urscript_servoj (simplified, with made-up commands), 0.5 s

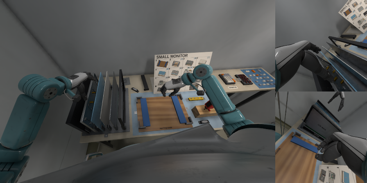R joints 3 36 5 114 70 -88 -48, 360 -285 221, 1 2 -100, 42 91 2, 16, tips 15 31 124, 21 62 126, 4 62 125. L joints 28 30 -28 124 30 -82 20, 460 142 312, 16 -7 -98, -89 42 -17, 96, tips 15 12 123, 21 -106 124, 4 -106 125. Torso joints 476. Base. Head -16 54. Camera 94 -20 715, 56 -16 -81, -27 -96 0
right: servoj([0.0471, 0.6310, 0.0903, 1.9814, 1.2173, -1.5431, -0.8457])
right: rq_move(213)
right: set_thumb([0.015, 0.031, 0.124])
right: set_index([0.021, 0.062, 0.126])
right: set_middle([0.004, 0.062, 0.125])
left: servoj([0.4896, 0.5285, -0.4939, 2.1660, 0.5269, -1.4227, 0.3528])
left: rq_move(0)
left: set_thumb([0.015, 0.012, 0.123])
left: set_index([0.021, -0.106, 0.124])
left: set_middle([0.004, -0.106, 0.125])
set_torso([0.476])
set_base([0.000, 0.000, 0.0000])
set_head([-0.2723, 0.9512])

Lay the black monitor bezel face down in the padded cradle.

right: servoj([0.1138, 0.3893, 0.1024, 1.6988, 1.5417, -1.4121, -1.2042])
right: rq_move(212)
right: set_index([0.021, 0.063, 0.125])
